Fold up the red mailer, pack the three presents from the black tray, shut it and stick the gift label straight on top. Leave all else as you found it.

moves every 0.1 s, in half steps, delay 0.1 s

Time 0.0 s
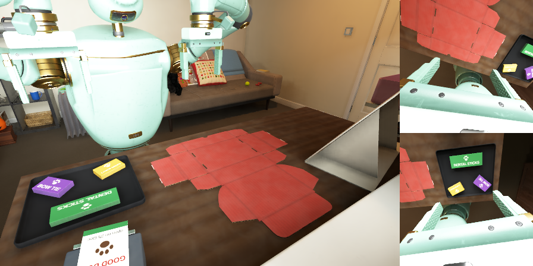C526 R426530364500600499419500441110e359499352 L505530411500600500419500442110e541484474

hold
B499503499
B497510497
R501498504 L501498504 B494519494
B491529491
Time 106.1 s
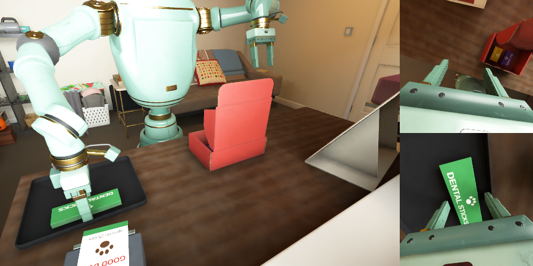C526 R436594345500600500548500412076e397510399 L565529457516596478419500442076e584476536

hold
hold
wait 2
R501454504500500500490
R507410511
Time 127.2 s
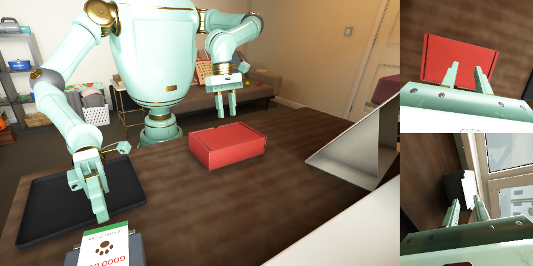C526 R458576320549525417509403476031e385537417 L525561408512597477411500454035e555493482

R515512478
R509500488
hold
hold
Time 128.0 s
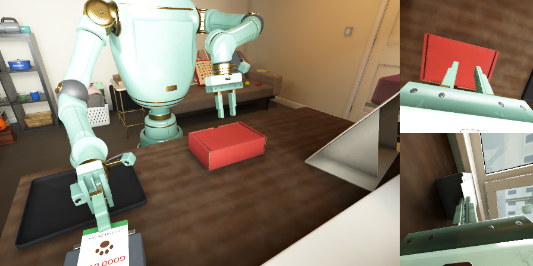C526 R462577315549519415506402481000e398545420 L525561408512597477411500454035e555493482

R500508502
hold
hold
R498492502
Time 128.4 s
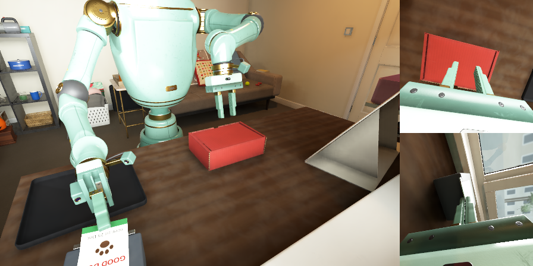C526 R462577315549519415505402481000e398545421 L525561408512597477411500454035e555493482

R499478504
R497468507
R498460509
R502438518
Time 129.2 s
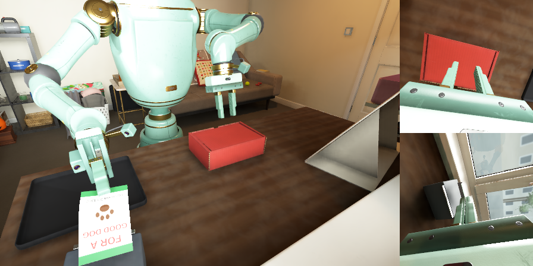C526 R464560323549520415506402480000e382531414 L525561408512597477411500454035e555493482

R556502594e502518516
R556504594500496500500e508528519
R558504593500494498500e515534521
R558506593e519536522
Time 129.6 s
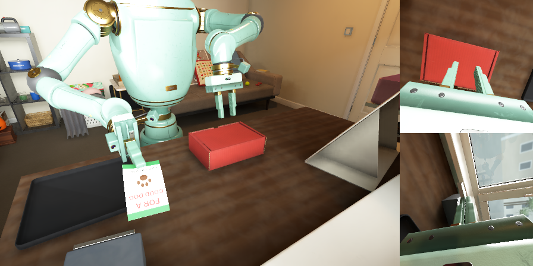C526 R475561343552521417507402480000e382535417 L525561408512597477411500454035e555493482

R556504594498496500500 L500498500
R557506596498496500500
R557506596500494498500
R554504594
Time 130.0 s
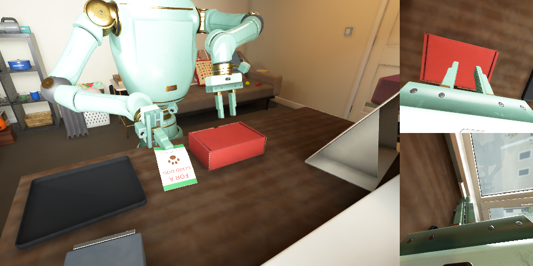C526 R487562363554520418508402481000e387543422 L525561408512597477411500454035e555493482

R554504594500496500500e540536532
R556506594500496500500e544536533
R556506592500496500500e545536537
R554506594500496500500
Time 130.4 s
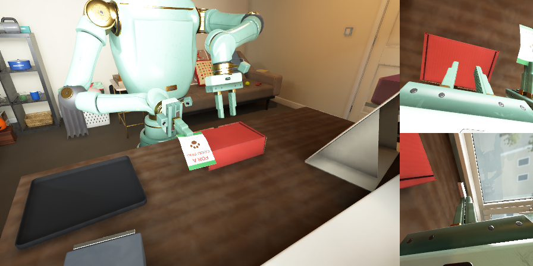C526 R499563383557520420508402481000e395552430 L525561408512597477411500454035e555493482

R554504594498496500500
R554506594500494500500
R554506594
R554506594500496500500e554520549
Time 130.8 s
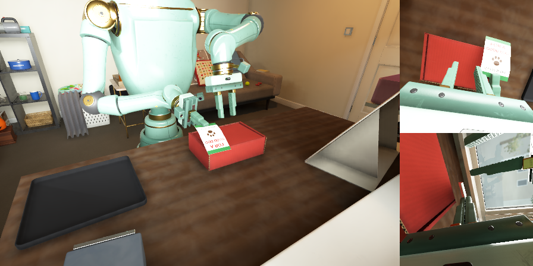C526 R511565403559520422509402481000e406559440 L525561408512597477411500454035e555493482

R551504589500496498500e551514544
R533502554
R511500520500498500500
hold
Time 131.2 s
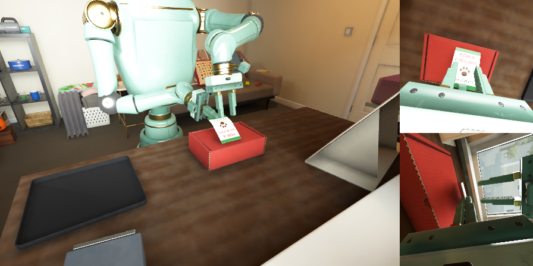C526 R521566419561520423509402482000e416562449 L525561408512597477411500454035e555493482

hold
hold
hold
R498500498
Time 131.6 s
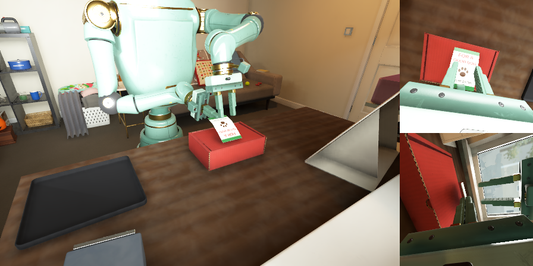C526 R521566420561520424509402481000e416562449 L525561408512597477411500454035e555493482

hold
L500498502
hold
hold
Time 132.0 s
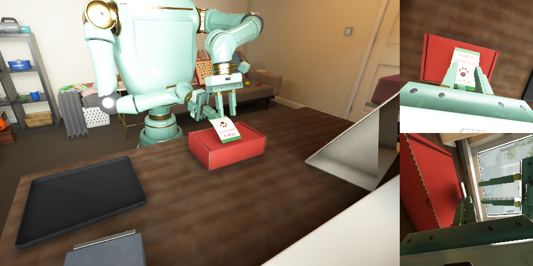C526 R521566420561520424509402481000e416562449 L525561408512597477411500454035e555493482

hold
R492510502500502500500 L500518492500504500500
R486520503 L503538485500510500500
R489528505 L502548483500512500500
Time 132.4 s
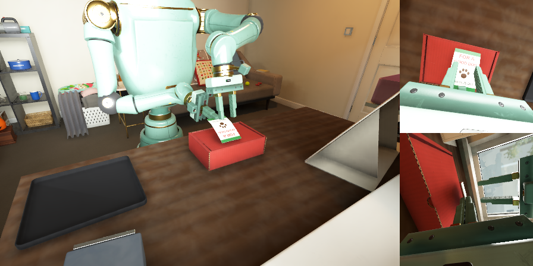C526 R520568420561520423509402481000e415562449 L525564407512597477410500456035e555494482

R495528503 L504546483500510500500
R497526505 L504544483498510500500
R497522505 L502544483498510500500
R499514504 L502538489
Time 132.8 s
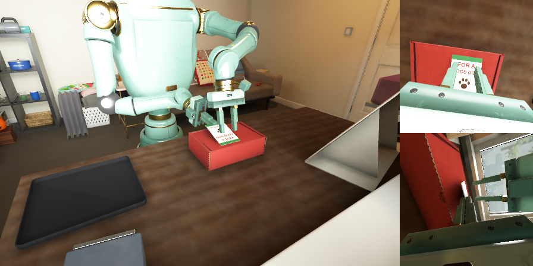C526 R519574420561520423509402481000e413563450 L526574404510597476407500464035e552502481

L499530496500502500500
L500524500
R498498500500500500514 L500518502e496504499
R498496502 L500512502
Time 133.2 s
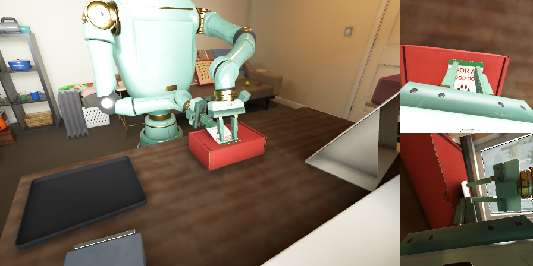C526 R519575421561520423509402481000e413563451 L526580403509597476406500465035e549507480

R499494504
R494494510
R490494521498500500516
R481494535
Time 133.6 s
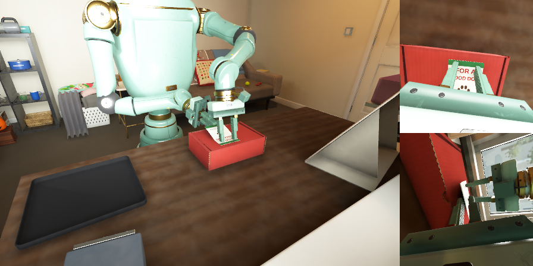C526 R518574422561520423509402481016e413563451 L526580403509597476406500465035e549506480

R473494543500500500507
R445490537e452504515
R416488527500502500507e425498505 L500508502
R402486520 L497494507
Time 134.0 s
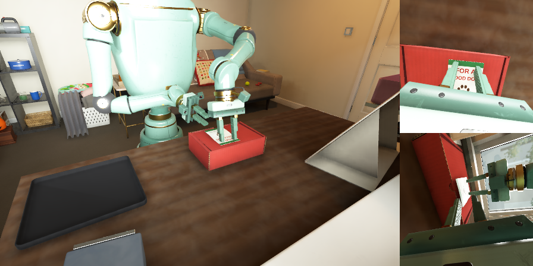C526 R509572430561520423509402482030e407564455 L526580403509597476406500465035e549506480

R406486519 L491480516
R442490513 L482478537
R477494505 L475492553
R498498498500500500500 L483510543
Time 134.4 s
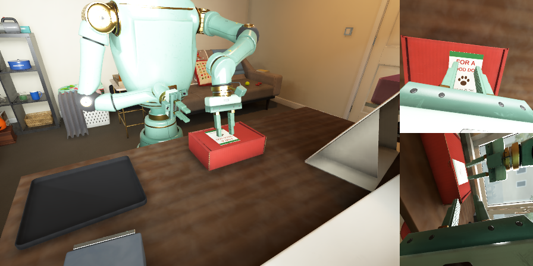C526 R493570433560520423509402482030e390562456 L523577408509597475406500465035e552504482

L492520520
L495522507
L497514503
L497494507
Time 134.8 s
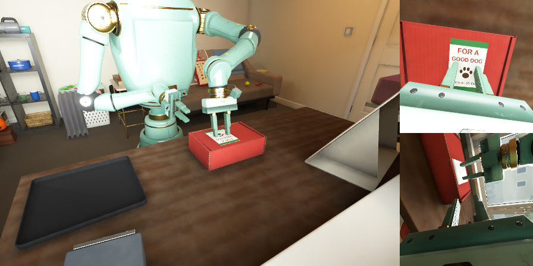C526 R493570433561520423509402481030e390562455 L522581412509596475406500465035e555505484

L493480514
L483480533
L475494551
L481508541
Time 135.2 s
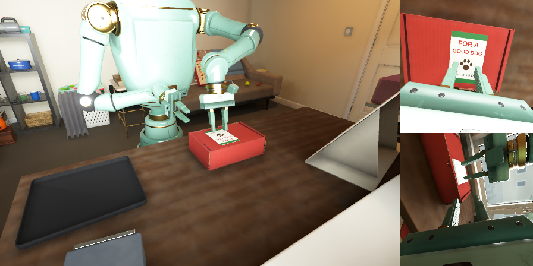C526 R493570433561520423509402481030e390562456 L519578417509597475406500465035e557503485

L490518521
L495522507
L498518502
hold
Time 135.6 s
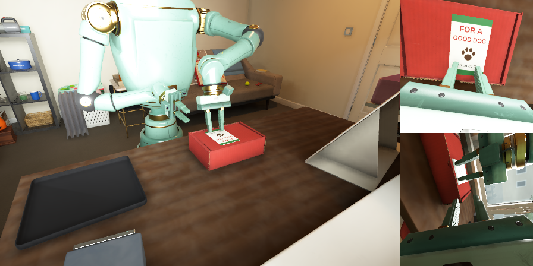C526 R493570433561520423509402481030e390562455 L517581421509596475406500465035e558504487

L500512502
hold
hold
R479492478500500500520 L500476502502500500503
R457486456500500500540 L498438502502500500521
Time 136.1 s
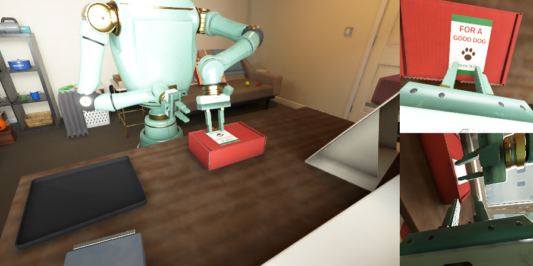C526 R493570433561520423509402481030e390562456 L517581421509597475406500465035e558505487

R445482449 L496410501e512436499
R446482451500500500520 L495410505500500500527e510434500
R447480448 L497412507
R449482448500502500520e447456459 L496414509500500500527
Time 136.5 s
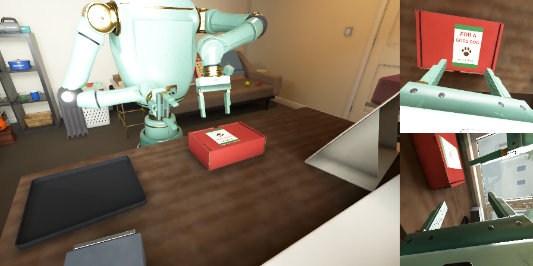C526 R481566422561520423509402481090e379555448 L517563422509596475406500465083e560494487

R447482448e449450458 L496412509
R450482452 L495420507
R469488470 L497448505
hold
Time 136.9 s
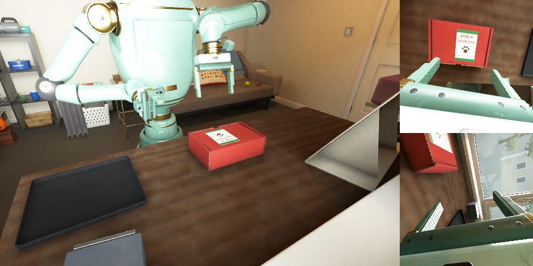C526 R471563412560520423509402481110e368545440 L516546423509596475406500465110e562482488

R500500498
R500500500
L498498500
hold
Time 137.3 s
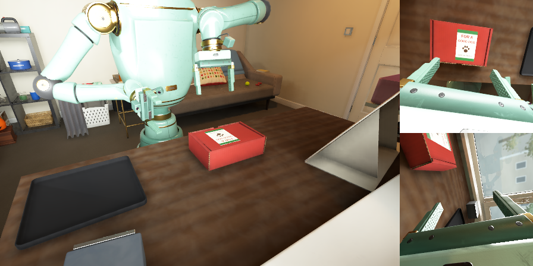C526 R471563411560520423509402481110e366544439 L516546423509596475406500465110e562480488

hold
hold
hold
hold
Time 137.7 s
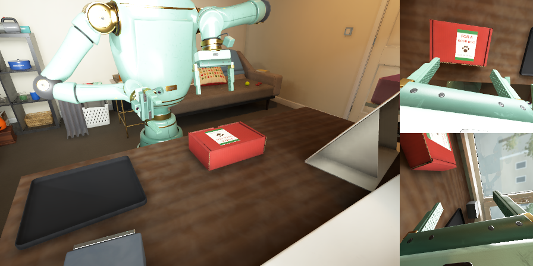C526 R471563411560520423509402481110e367544439 L516545423509596475406500465110e562480488

hold
hold
hold
hold
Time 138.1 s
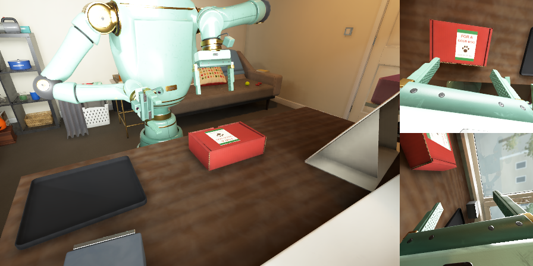C526 R470563411560520423509402481110e366544439 L516545423509596475406500465110e562480488

done
